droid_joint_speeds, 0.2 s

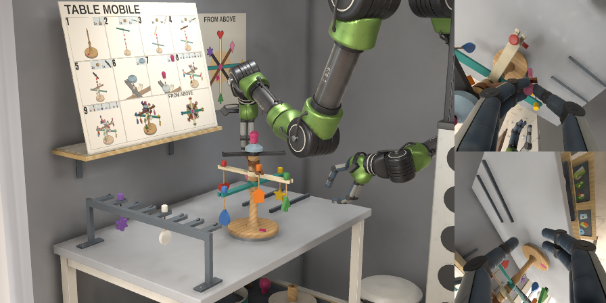R joints -66 -40 112 -88 -73 -61, 326 -140 870, 70 3 -72, -70 26 -67, 37, tips 0 -28 145, 12 27 147, -12 26 147. L joints -22 20 97 23 -87 147, 554 -18 994, -4 3 -100, 48 -88 -5, 5, tips 0 12 145, 12 -9 146, -12 -11 146. Torso joints 697. Base. Camera -534 1478 1405, 60 -77 -22, -79 -62 0

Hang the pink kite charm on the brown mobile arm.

[-0.01, 0.00, 0.00, 0.00, -0.01, 0.00, 0.71, 0.000, 0.000, 0.000, 0.000, 0.000, 0.000, 0.000, 0.000, 0.000, 0.00, -0.01, 0.01, 0.00, 0.00, 0.00, 1.00, 0.000, 0.000, 0.000, 0.000, 0.000, 0.000, 0.000, 0.000, 0.000, 0.000, 0.000, 0.000, 0.00]
